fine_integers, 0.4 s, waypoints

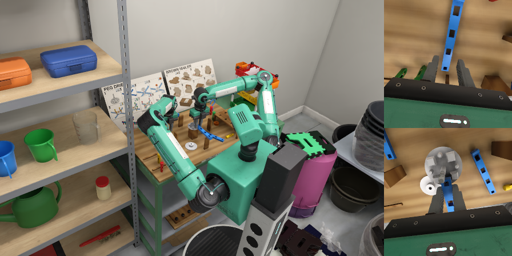R 498 -170 129, 0 0 -100, -19 -98 0, 18. L 636 -54 71, 2 -2 -100, -23 -97 1, 36. Base. Camera -418 921 1166, 53 -60 -60, -71 -70 7
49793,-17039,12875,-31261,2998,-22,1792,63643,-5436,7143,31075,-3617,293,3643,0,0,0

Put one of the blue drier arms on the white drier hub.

49762,-16990,11582,-31266,2987,-35,0,63616,-5424,7164,31074,-3616,298,3643,3,-6,2
